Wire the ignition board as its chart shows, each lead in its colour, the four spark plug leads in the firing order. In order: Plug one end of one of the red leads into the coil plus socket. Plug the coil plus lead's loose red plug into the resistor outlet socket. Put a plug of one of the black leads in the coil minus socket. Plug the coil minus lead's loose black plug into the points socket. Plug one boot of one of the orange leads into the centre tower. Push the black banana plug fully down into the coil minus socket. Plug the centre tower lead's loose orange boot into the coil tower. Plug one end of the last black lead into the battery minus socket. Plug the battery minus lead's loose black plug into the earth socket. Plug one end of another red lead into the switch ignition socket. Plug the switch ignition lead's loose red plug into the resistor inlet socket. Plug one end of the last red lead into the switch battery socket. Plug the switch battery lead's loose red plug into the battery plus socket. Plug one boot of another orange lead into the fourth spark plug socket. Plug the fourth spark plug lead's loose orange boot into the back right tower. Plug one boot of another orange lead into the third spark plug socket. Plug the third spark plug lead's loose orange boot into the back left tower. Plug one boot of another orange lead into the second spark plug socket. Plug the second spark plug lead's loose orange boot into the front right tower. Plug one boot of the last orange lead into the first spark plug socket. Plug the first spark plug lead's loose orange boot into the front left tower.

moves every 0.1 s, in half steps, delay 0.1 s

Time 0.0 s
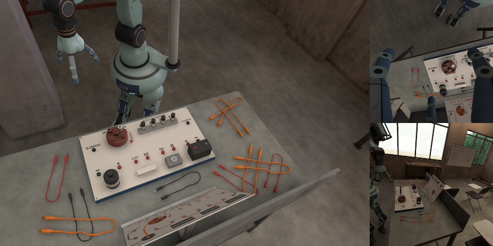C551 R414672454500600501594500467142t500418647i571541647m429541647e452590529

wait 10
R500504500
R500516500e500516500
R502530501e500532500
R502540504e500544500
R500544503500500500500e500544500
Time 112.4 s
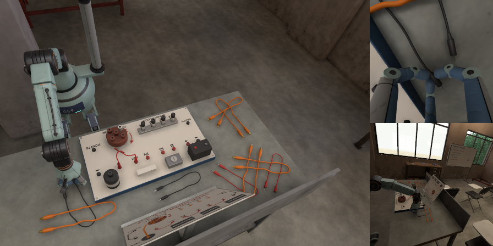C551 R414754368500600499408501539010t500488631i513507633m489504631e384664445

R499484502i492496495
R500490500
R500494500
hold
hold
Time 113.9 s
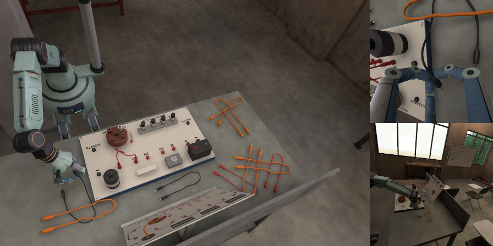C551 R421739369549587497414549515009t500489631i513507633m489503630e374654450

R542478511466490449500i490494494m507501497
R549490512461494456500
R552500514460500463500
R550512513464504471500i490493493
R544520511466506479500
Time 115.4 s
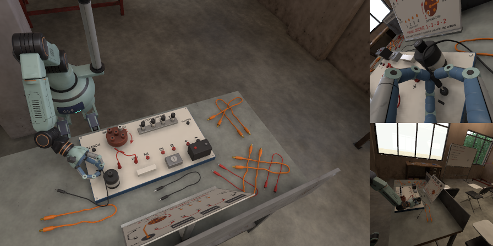C551 R443740374585538464451582470008t500489631i513507633m490503631e376652453

R499500502497500500500
R499502502
R499504502
R502506501
R503508502
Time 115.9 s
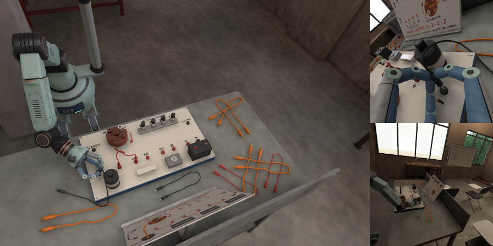C551 R442740374585537464451582469008t500489631i514507633m490503631e376652453

R503508502
R503506500
R501504498
R500504500
hold
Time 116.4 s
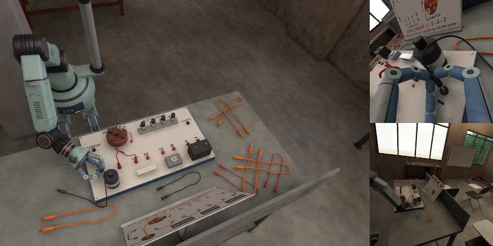C551 R443742374585537464451582469008t500489631i514506633m491503631e376653452

hold
hold
hold
hold
hold
R494498501m506503497
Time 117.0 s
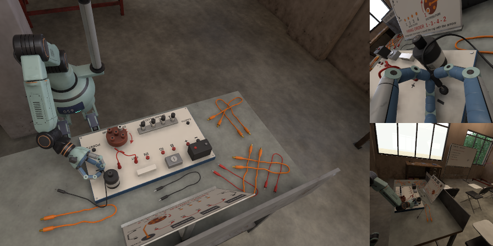C551 R443742374585538464451582469008t500489631i514506633m490503631e376653452

R490498503
R489498504t500502498i491495494m505503498
R490500503
R490500503m505503498
R489500504t500502499i492496495
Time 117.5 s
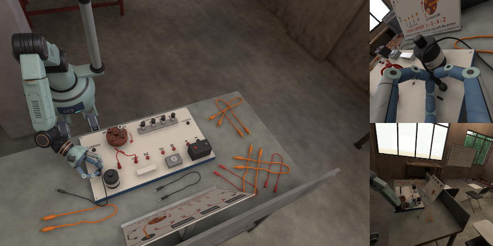C551 R441741375585537464451582469009t500488630i514506633m490503632e375653453

R489500504
R490502503500500503500m506503497
R493502502507500518500
R494500501513500530500t500501499
R497498500513500530500
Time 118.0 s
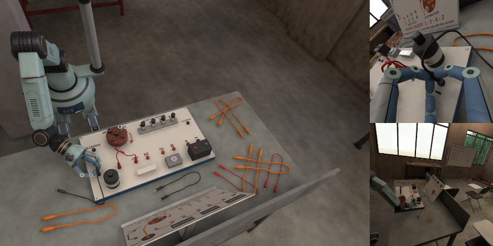C551 R439742376583543465447580471010t500488631i514506633m489503632e374651455

R498498499509500524500
R498500499505500514500
hold
hold
hold
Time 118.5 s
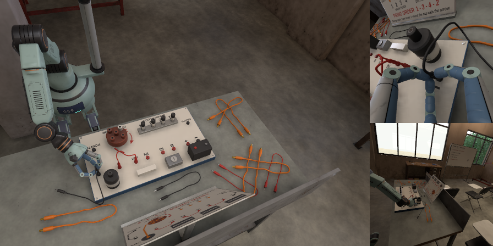C551 R438742376575559468434571476010t500488630i514506633m489503632e375648459

R500502500t500505498i487493491m512501493
Rt500510494i481490485m517498487
R500504500t500511493i480489483m519497485
R501506498i479489483
R503510500i480488483m516500489
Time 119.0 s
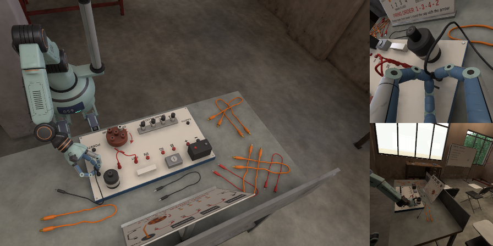C551 R438742376575559468434571476007t500490630i514507633m491500628e375648458

R502512501m516502491
R502512501
R500512500
R500514500m515503492
R502518501502500501500
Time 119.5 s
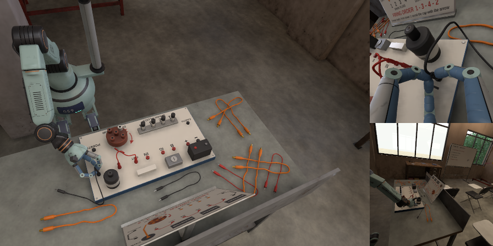C551 R438743376575558468434571476007t500490630i514507633m491499628e375648458

R502520501
R500520500
Ri479489482m515504493
hold
hold
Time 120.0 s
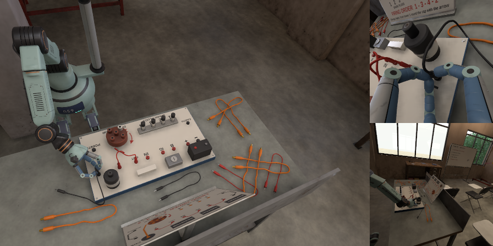C551 R438744376574559468434571476008t500489631i516504633m492500628e375649457

R501512498i477491482m514504494
hold
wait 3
Ri476492482m513505495
hold
R501508498
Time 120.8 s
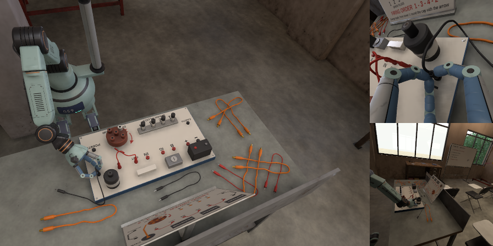C551 R438745376574559468434571476008t500489631i516503633m492500628e375649457

R501506498t500507495i483494489m508501497
R500504500t500502499i495498498m502501499
R500502500t500498500i501500500m499501500
R501500498t500496500i503501500m497502500
R501496498t500499500i500500499m499500500
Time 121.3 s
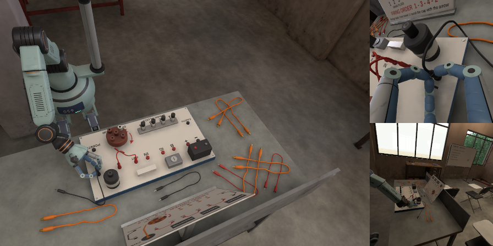C551 R438745376574559468433571476010t500488631i518504633m492501629e375649457

R500496500t500498500i501501500m497501500
R497496500t500493500i504504500m492505501
R493492502t500492501i503506500m492507503
R488486506m493508503
R480476510t500497501i499503500m495506503
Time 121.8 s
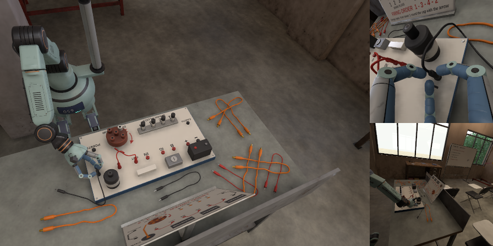C551 R438743376574559468434571476023t500480632i521508633m485505630e375648458

R476466509i499502500
R470456507498496503500
R466452502495490506500
R463450490490482513500
R460456477487472520500t500501500i499500500
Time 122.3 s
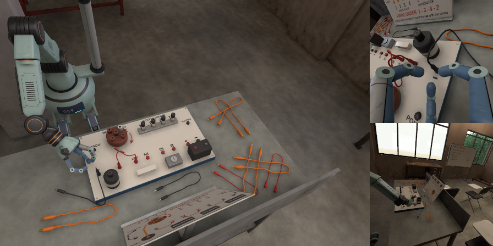C551 R430733378574560470433569473030t500477633i520511633m480511633e371643464

R458470466486464529500
R455486456485458536500
R458504456486456542500
R461520458488454546500
R468534463491456548500
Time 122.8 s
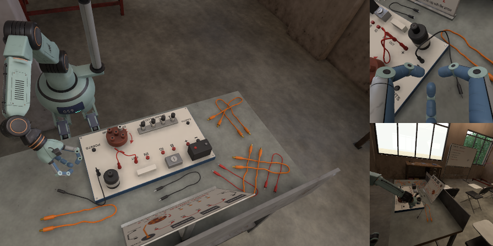C551 R418727369562577485432543441029t500478633i519511633m480511633e369647459

R474544468496460549500
R479552472498462553500
R484554475500464553500m501500500
R486548479500470547500
R489538484500478537500
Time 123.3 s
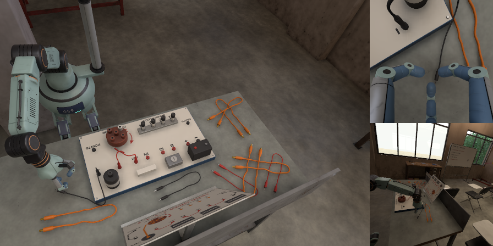C551 R410740361523597499448511415029t500478633i519511633m480511633e376662444

R493526490500486527500
R495516494500492517500
R497508498498496509500
hold
hold
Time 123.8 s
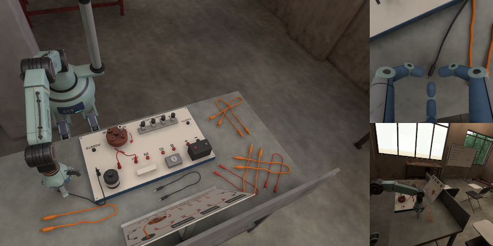C551 R407746358500600500458500409029t500478633i519511633m481511633e381670440

R497514498500492500500
R492532494500484500500
R486546492500478500500
R486548492500476500500
R492536494500484500500
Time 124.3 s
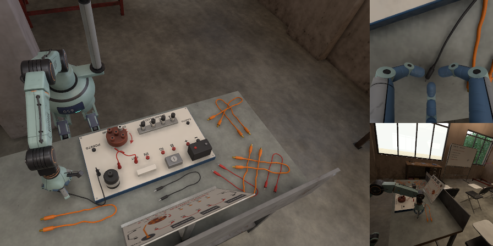C551 R405753357500600500468500405029t500478633i519511633m481511633e381672438

R497520498
hold
R500502500
hold
hold
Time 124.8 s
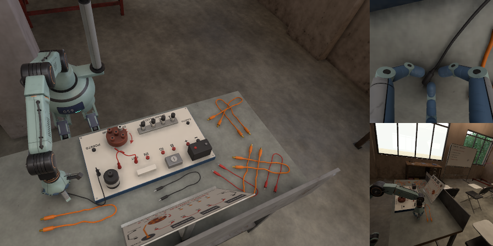C551 R404758356500600500475500403029t500478633i519511633m481511633e381674437

R500504500t500501499i498499499m502499499
R500510500t500503498i495497497m505498497
Rt500505500i496497500m504498500
R500504500i497498501m503498501
R500504500t500503501i497498501m502498501
Rt500503501i496498501m503498501
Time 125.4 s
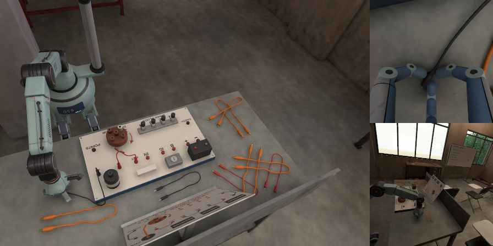C551 R404759356500600500475500403020t500482632i515509632m485509632e381674437

R500504500t500499500i496498500m500500501
Ri496498500
Rt500501500i499499499m502499499
Rt500504499i498499498m504497498
Rt500506498i496498497m506496496
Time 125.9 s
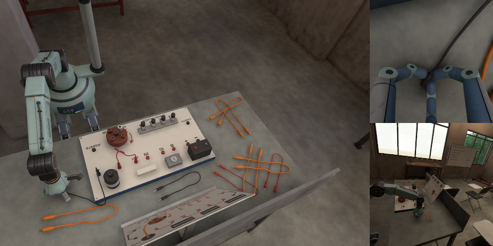C551 R404759356500600500475500403015t500482632i511506632m486508632e381674437

R500504500i496497497
Rm504496497
Rm503496498
Ri498496498
R500502500m502496499
R500496500
R500488500
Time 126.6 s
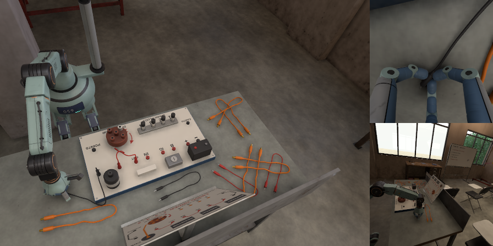C551 R404759357500600500475500403010t500485632i509506631m490507631e381674437

R500482500
R500480500
R500478500t500505497i499496499
R500476500
R500476500
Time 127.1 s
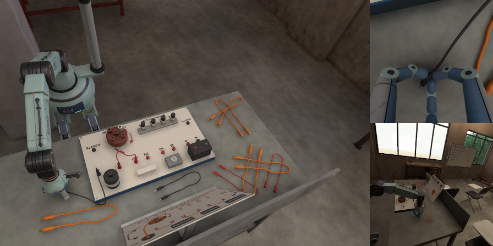C551 R404754357500600500475500403010t500484632i509506631m490507631e380673438

R500478500
R500484500
R500490500
hold
R500498500m501495498
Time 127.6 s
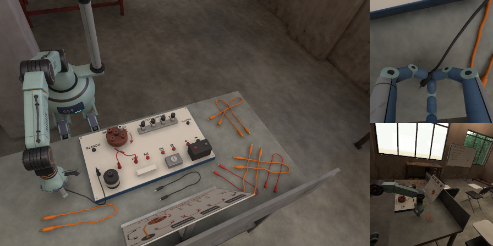C551 R404750357500600500475500403010t500484632i509505631m490507631e380671438

hold
hold
R502492507502496494500t500507495i499496498
R506480515504490485500t500508494i498495497m503494496
R511462526502484474500
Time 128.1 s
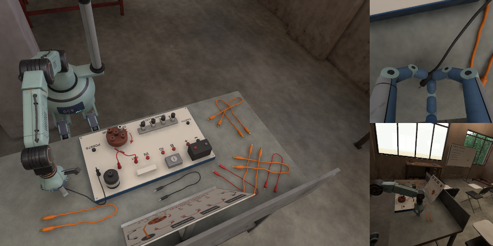C551 R405748358503600501477502403010t500485632i509505631m490506631e380670439

R517448538502478464500t500507495
R525440554503472452500t500507496
R530442563504468445500
R538454573502470441500
R544470585501472436500
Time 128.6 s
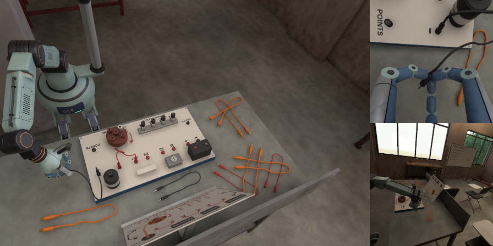C551 R412734371542590508503507400009t500485632i509505631m490506631e373657448

R548486593499478434500
R550502597498486436500
R549518592497494440500
R543530582498498449500
R532534564499502462500
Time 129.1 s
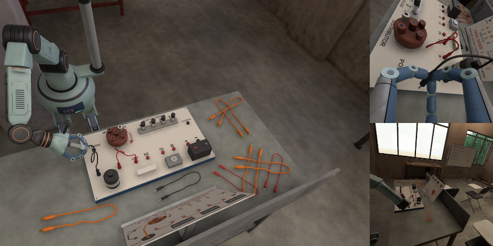C551 R426733396583554514518497402009t500485632i509505631m490506631e368648457

R522534544500504473500
R512526524501502486500i499494498m502493497
R506518509
hold
R500502500
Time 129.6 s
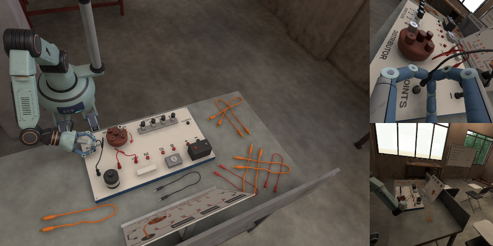C551 R431739404592539512515494401009t500485632i509505631m490506631e369650454

hold
hold
hold
R499502502498500499500
R499504502
R499504502497500500500
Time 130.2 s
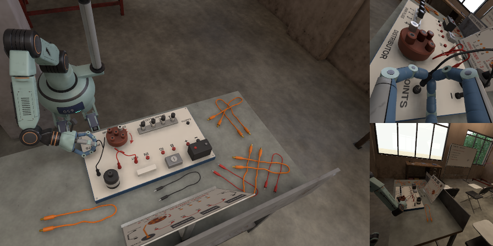C551 R431739405592538512515493401009t500485632i509505631m490506631e369650454

R500506500
R503508500
R504508498
R502508497
R501506498
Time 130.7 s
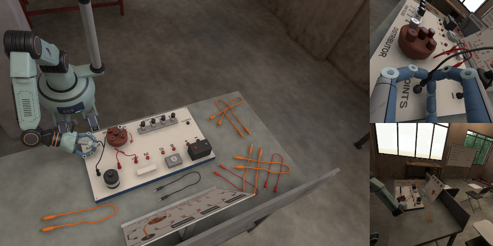C551 R431741404592539511515492402009t500485632i509505631m490506631e369651453

R500504500
R500502500
hold
hold
hold
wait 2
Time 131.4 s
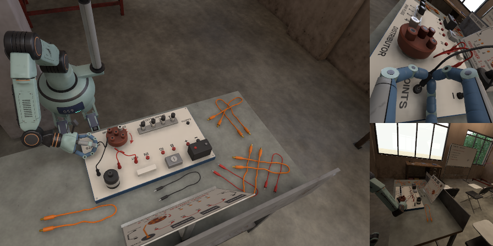C551 R431742404592539511515492402010t500485632i509505631m490506631e370651453

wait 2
R494500501t500507495i499495498m501495498
R490500500
R488500499i500496498
R488500499t500506496i500496499m501495498
R487500498
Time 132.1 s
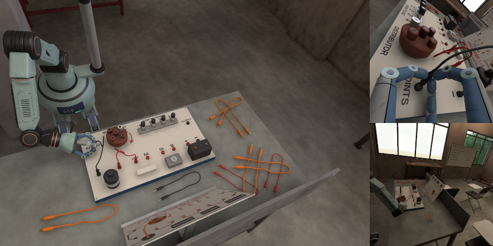C551 R430741404592539511515492402010t500485632i510505631m490506632e369651453

R487502498
R487502498
R488502499499500504500t500506498i494497497m505496496
R491500498498500516500
R496500499496500529500
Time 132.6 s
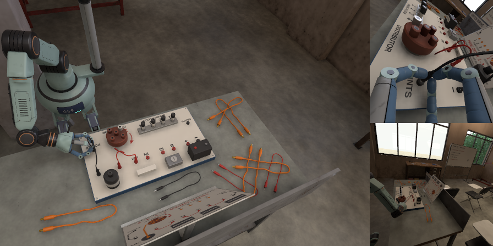C551 R427741404590541511516492402010t500484633i510506632m490507632e368651453

R498500499496500529500t500505497i496497497m502497497
R498500499498500523500i498497497m500497498
R500500497498500513500i498497498m500497499
Ri497496498
R500500500500500500500t500505497
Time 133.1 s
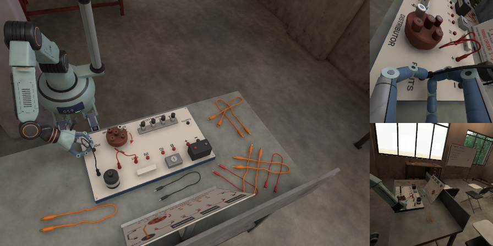C551 R426742404581558510517493402009t500484633i509507631m492506630e369646460

Rt500506497i497495497m501498499
Rt500507496i495494495m503497498
R502502501t500512492i489490490m509493493
R503504502t500515489i485488485m513491489
R503506500t500516489
R501506498t500516488i485488484m510491492
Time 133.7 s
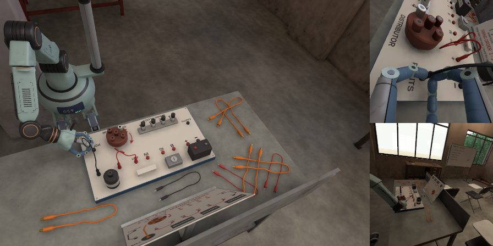C551 R426742404581558510517493402007t500484633i508506632m494507629e369646460

R501508498m508491494
R501510498
R501510498
R501512498
R504512498i485487483m507491495
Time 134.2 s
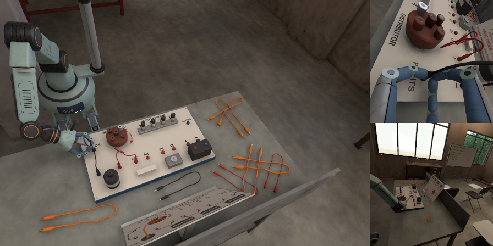C551 R426743404581558510517493402007t500484633i508506632m495506628e369646459

R504514498
R501516498m506491496
R501516498
hold
hold
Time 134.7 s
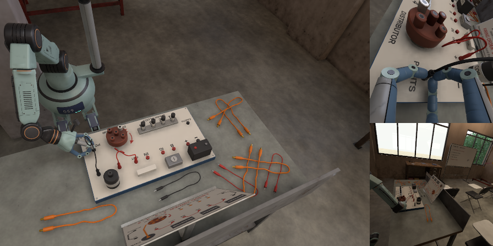C551 R426745404581558510517493402007t500484633i508506632m495506629e370647458

Rt500517487i485486483m505492497
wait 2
Rt500517486i485485481
R502506497t500519484i484484479m506491495
Ri483484479m507491496
R502508497m506491496
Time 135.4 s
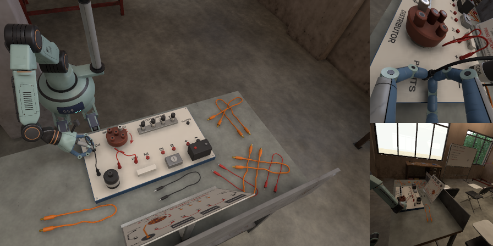C551 R426746404581558510517493402007t500484633i508506632m495506629e370647458

hold
R502510497
hold
Ri483483478m505491497
hold
Rt500515489i486487484m504495499
R502506497t500505497i495495496m501498500
R502504497t500499500i501500500m499500500
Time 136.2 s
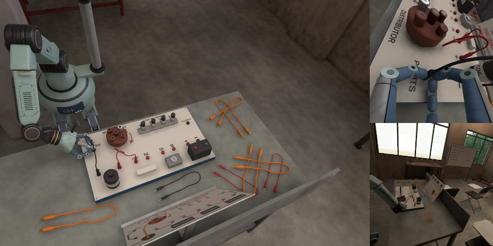C551 R426746404581558510517493402007t500484633i508506632m495506629e370647457

R501500498t500497500i503502500m497502500
R503498500t500499500i501501500m499501500
R503496500t500498500i502501500m498502500
Rt500494500i508504500m493504501
Ri509504500m491504502
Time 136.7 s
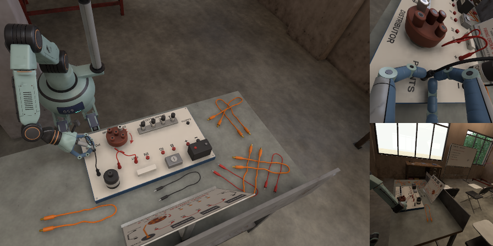C551 R427745404581558510517493402013t500481633i511508632m492507629e370647458

Rt500498500i506502501m492503503
Rt500502500m495501502
Rt500502500i502500501m496501502
R497498500i501500500m496501501
R496496499t500499500i502501500m494501502
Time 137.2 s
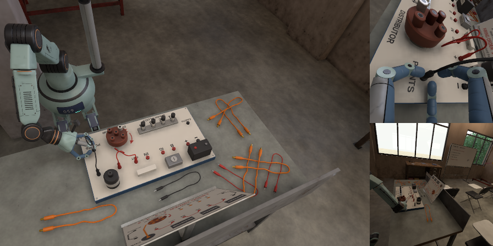C551 R427745404581558510517493402026t500478633i518511633m484511632e370647458

R487490498
R478484496m495501501
R477482498t500499500m499501500
R481484498
R490490500
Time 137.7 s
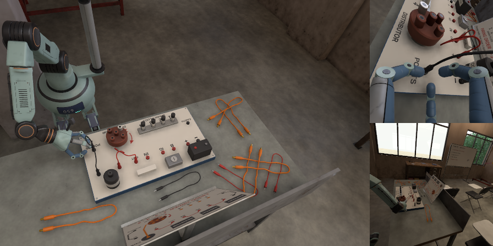C551 R422741403581558510517493402031t500477633i520512633m478512633e368646459

Rm501500500
hold
hold
R504500501498500516500t500499500i501500500
R509500502498500533500
R512498504496500545500
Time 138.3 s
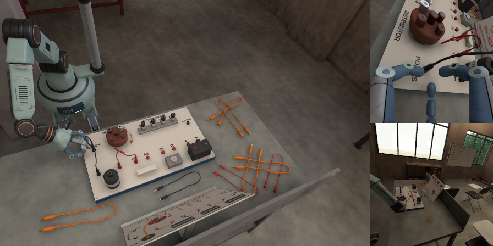C551 R422741403576565510518494402032t500476633i520512633m479512633e368644461

R514498505493500552500
R514496505492500557500
R516496505493500560500t500501499i499500499m501499499
R516498505493500560500t500503499i496498498m504497498
R515498504494500555500t500505500i496498500m505497500
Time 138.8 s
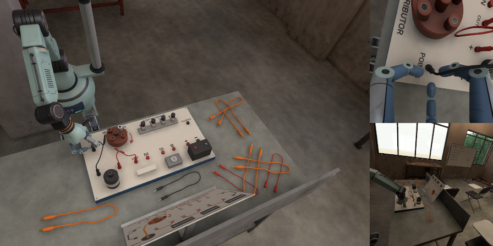C551 R424741405534594505521498402031t500476633i520512632m480512633e374640471

R510500503494502548500
R509502502494502538500t500504501i497498501m503499501
R504500501496500522500t500500499i499499499m502499499
R502500501498500509500t500503497i494497496m506496496
Rt500501499i498499499m503498499
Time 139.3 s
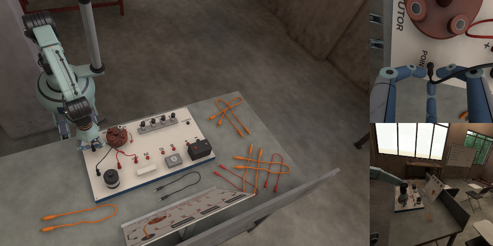C551 R426741405501600500521500402020t500481632i516509632m485509632e382642470

Rt500505498i494497497m506497496
Rt500507497i491495495m509495494
R497500500t500499501i501500501m500500501
R496502499t500500501i499499501m501499501
Rt500503500i497498500m504498499
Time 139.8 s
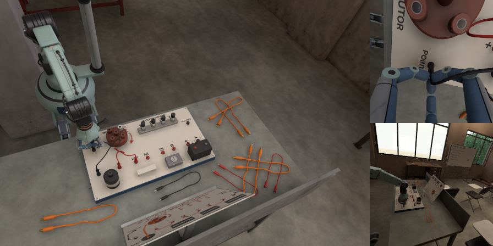C551 R425741405500600500521500402007t500486630i509505629m492505629e382642470

Rt500508497i492495495m509495495
Rt500503502i499499503m501500503
Rt500498502i502502502m497502503
Rt500502500i497499499m502499500
Rt500506496i491495494m508496494
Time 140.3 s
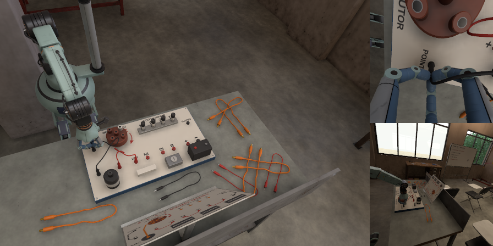C551 R425741405500600500521500402004t500489632i509505631m492504631e382642470

Rt500506497i492495495m508496495
Ri493496496
R500504500
R500510500
R500516500t500506496i491495494m509495494
R500522500t500507496m510495493
R499526502t500508495i489494492m511494492
